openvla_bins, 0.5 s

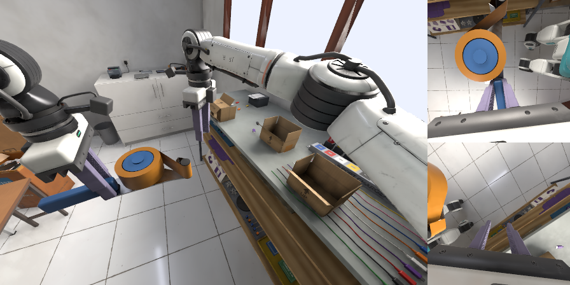R -39 -33 505, 0 79 61, 36 -57 74, 46. L -248 109 338, 6 77 64, 44 55 -71, 22. Base. Head -7 38. Camera 480, 0 -79 -61

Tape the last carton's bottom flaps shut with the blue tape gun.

128 128 128 128 128 128 92 128 128 128 128 128 128 0 128 128 175 128 128
